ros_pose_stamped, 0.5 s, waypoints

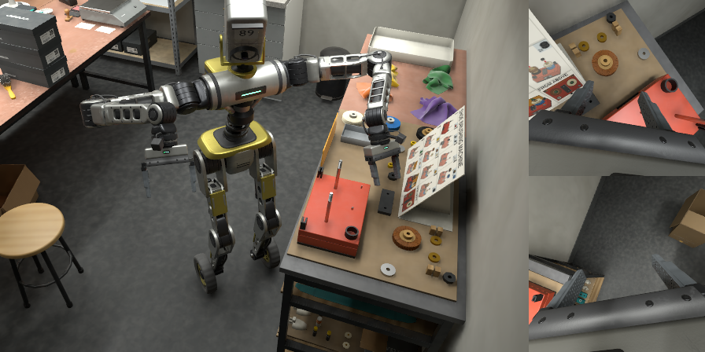R 441 -400 354, 55 -15 -82, -26 -97 0, 110. L 547 294 217, 57 0 -82, 0 -100 0, 75. Base. Camera 1344 -606 1232, -65 35 -67, 45 89 3
right_pose: {position: {x: 0.4411, y: -0.3996, z: 0.3536}, orientation: {x: 0.946, y: -0.123, z: 0.298, w: 0.039}}
right_gripper: {position: 0.1100}
left_pose: {position: {x: 0.5468, y: 0.2944, z: 0.2168}, orientation: {x: 0.954, y: -0.002, z: 0.300, w: 0.001}}
left_gripper: {position: 0.0750}
base: {forward: 0.0000, left: 0.0000, turn_left: 0.000}

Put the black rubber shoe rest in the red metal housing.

right_pose: {position: {x: 0.4411, y: -0.3997, z: 0.3532}, orientation: {x: 0.946, y: -0.123, z: 0.298, w: 0.039}}
left_pose: {position: {x: 0.6236, y: 0.3223, z: 0.1277}, orientation: {x: 0.953, y: 0.031, z: 0.301, w: -0.010}}
left_gripper: {position: 0.0600}
